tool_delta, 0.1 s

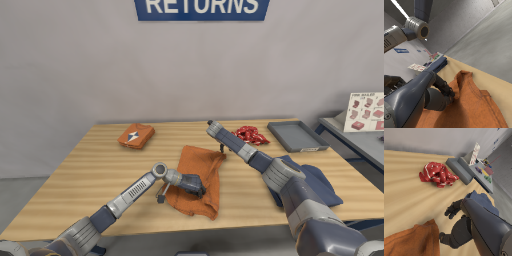R 212 603 506, 1 100 0, 94 -1 34, 42, tips 15 18 124, 24 75 125, 6 75 125, -10 40 66, -22 40 59. L 38 651 264, 42 91 -6, -90 42 13, 0, tips 14 -41 124, 23 -47 124, 6 -51 125, -10 -43 56, -22 -42 51. Base. Head 0 40. Camera 1506, 0 65 76, 100 0 0

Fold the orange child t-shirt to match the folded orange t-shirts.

R501501504500500500501t500499500i500500500m500501500r500500500l500500500 L500500500t507461477i494517491m499519488r500500500l500500500 B500500500
